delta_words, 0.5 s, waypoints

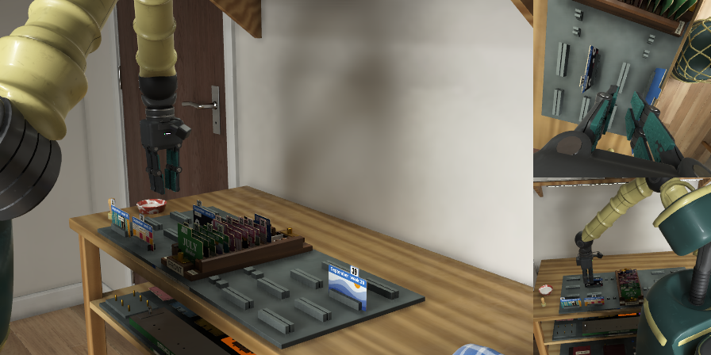R -238 404 1625, 1 100 0, -83 1 -56, 24. Camera 541, 0 24 97, 100 2 0

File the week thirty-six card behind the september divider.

R left 134 down 16 away 77 tipleft 1
